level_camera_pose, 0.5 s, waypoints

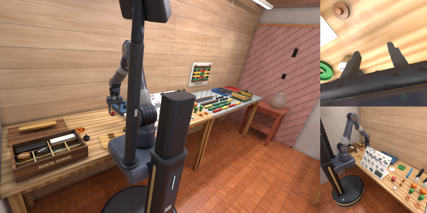R -281 563 1123, -1 100 0, -88 0 -48, 58. Base. Camera 688, 5 39 92, 99 -12 0
R430641531499600500412500452058 B500500500

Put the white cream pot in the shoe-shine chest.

R448645559500600500401500485058
